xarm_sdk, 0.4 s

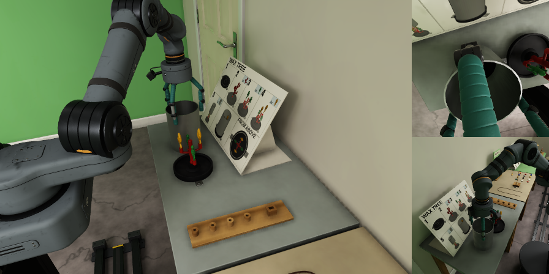R 443 408 911, 0 -1 -100, 49 -87 1, 128. Base. Camera 308 -492 1389, 20 82 -54, 96 -28 -7
arm.set_servo_cartesian([443.3, 407.8, 911.4, 179.6, 0.1, 29.5])
arm.set_gripper_position(849)
base.move(0.0, 0.0, 0.0)

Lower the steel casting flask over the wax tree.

arm.set_servo_cartesian([443.7, 407.6, 911.5, 179.6, 0.1, 29.5])
arm.set_gripper_position(697)
base.move(0.0, -0.1, 0.0)
